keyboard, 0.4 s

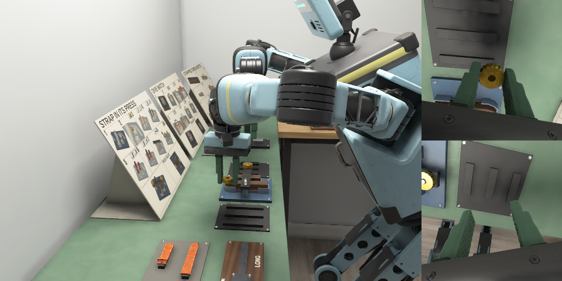R 123 367 1261, 0 100 0, -29 0 96, 46. L 36 402 955, 0 100 -1, -96 0 27, 29. Base. Camera 500, -1 30 96, 100 2 0

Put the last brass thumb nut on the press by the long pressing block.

L> d42 f11 w47 e2 x28
